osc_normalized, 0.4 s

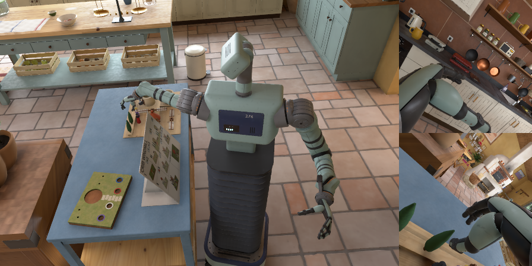R -291 -728 977, 1 -21 -98, 7 -97 21, 43, tips 13 15 104, 18 74 106, 4 67 105. L 426 289 1145, 65 -76 -9, -76 -65 -2, 81, tips 13 10 103, 18 -89 104, 3 -89 105. Base. Camera 1043 86 2134, -70 -20 -68, -21 98 -6

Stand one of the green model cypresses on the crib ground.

[0.025, -0.004, -0.220, 0.000, 0.000, 0.000, -0.12, -0.005, -0.118, 0.023, 0.002, 0.014, 0.000, 0.000, 0.037, 0.011, 0.000, 0.000, 0.000, 0.000, 0.000, 0.000, -1.00, 0.000, 0.000, 0.000, 0.000, 0.000, 0.000, 0.000, 0.000, 0.000, 0.000, 0.000, 0.000]
